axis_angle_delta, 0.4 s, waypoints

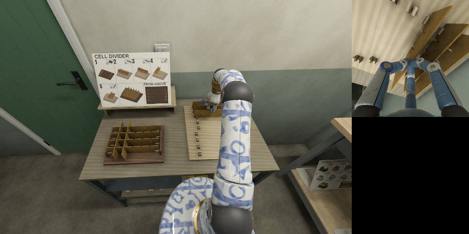R 644 -117 85, 0 -1 -100, 100 -1 0, 0, tips 0 -7 146, 5 5 145, -6 5 145. Base. Head -3 49. Camera 18 147 741, 66 -3 -75, -5 -100 0

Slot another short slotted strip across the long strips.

position: -0.8 1.1 9.1; rotation: -0.03 -0.22 0.98 1.3; gripper: 4.1; thumb: 0.0 3.0 -2.3; index: -3.1 -2.2 -3.2; middle: 3.2 -2.2 -3.3
